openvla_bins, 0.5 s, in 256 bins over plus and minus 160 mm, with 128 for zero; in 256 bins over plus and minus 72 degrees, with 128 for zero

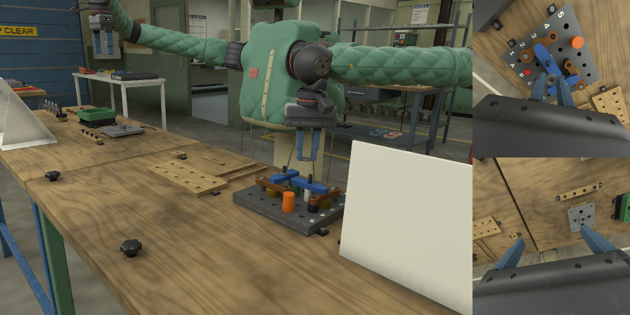R -487 -392 1260, -1 95 31, -64 -24 73, 110. L 168 -5 817, -1 95 31, -100 -3 5, 22. Base. Camera 382, 1 -95 -31

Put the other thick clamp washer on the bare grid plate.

128 128 128 128 128 128 255 136 148 125 129 126 128 0 128 128 128
